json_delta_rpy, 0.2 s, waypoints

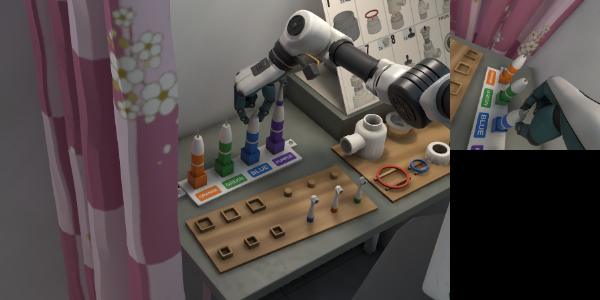R 578 -383 928, 0 1 -100, 70 71 1, 6, tips 13 30 124, 17 58 125, 7 45 69, -10 42 62, -21 40 55. Base. Camera -25 711 1930, 39 -64 -66, -84 -55 4

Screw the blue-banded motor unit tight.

{"arm": {"position": {"x": -0.3, "y": 0.7, "z": 0.2}, "grip": 0.11, "thumb": {"thumb_x": 3.0, "thumb_y": -3.0, "thumb_z": 0.0}, "index": {"index_x": -2.0, "index_y": 5.0, "index_z": 1.0}, "middle": {"middle_x": 0.0, "middle_y": -0.1, "middle_z": 0.0}, "ring": {"ring_x": -0.1, "ring_y": 0.0, "ring_z": -0.7}, "little": {"little_x": 0.4, "little_y": 0.0, "little_z": 0.0}}, "base": {"forward": -0.1, "left": 0.0, "turn_left": 0.0}}
